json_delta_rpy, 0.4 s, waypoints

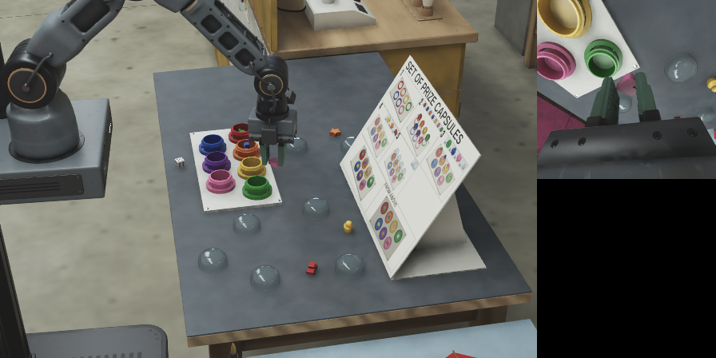R 539 -51 95, 1 0 -100, 96 -27 1, 24. Base. Camera 403 -1650 1084, 6 84 -55, 100 -9 -2

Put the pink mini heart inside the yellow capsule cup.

{"arm": {"position": {"x": -39.7, "y": 81.2, "z": -4.8}, "rotation": {"roll": 0.2, "pitch": 0.3, "yaw": 17.6}, "grip": 0.23}}
